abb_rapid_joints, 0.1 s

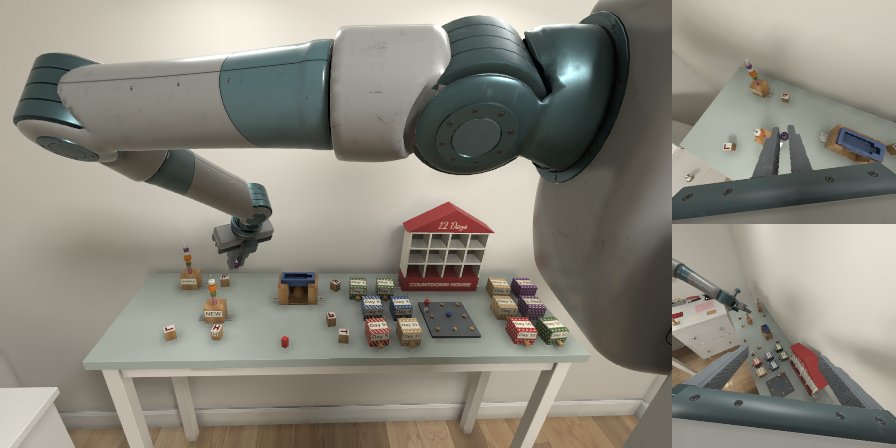R joints 68 32 -35 123 -92 87 18, 541 -32 598, 23 72 -65, 91 -40 -13, 128. L joints 26 88 -66 111 28 -51 -80, 457 665 177, 40 38 -83, 69 -72 0, 15. Torso joints 922. Base. Camera -265 318 662, 90 11 -43, 13 -99 4
T_ROB_R: MoveAbsJ [68.2,31.7,-34.8,123.2,-92.1,87.2,18.4], vmax, fine, tool0;
T_ROB_R: g_MoveTo 128.0;
T_ROB_L: MoveAbsJ [25.8,87.7,-66.0,110.9,28.2,-51.5,-80.4], vmax, fine, tool0;
T_ROB_L: g_MoveTo 14.9;
Set_torso [922.2];
Set_base [0.0,0.0,0.0];

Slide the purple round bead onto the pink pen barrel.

T_ROB_L: MoveAbsJ [25.4,88.9,-65.6,105.3,32.1,-50.1,-78.6], vmax, fine, tool0;
T_ROB_L: g_MoveTo 12.3;
